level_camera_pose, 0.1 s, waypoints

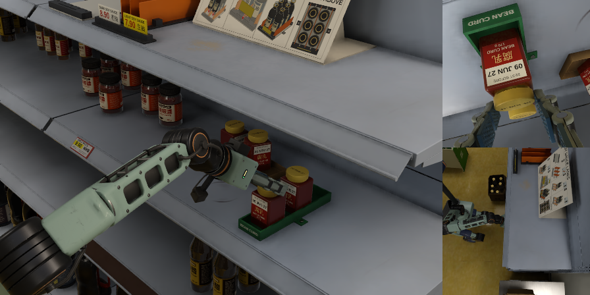R 108 645 1086, 59 59 55, -68 0 74, 49. Camera 755, 0 46 89, 100 -1 0
R527661522559559555432500574049

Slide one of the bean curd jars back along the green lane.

R527661522558559555432500573040
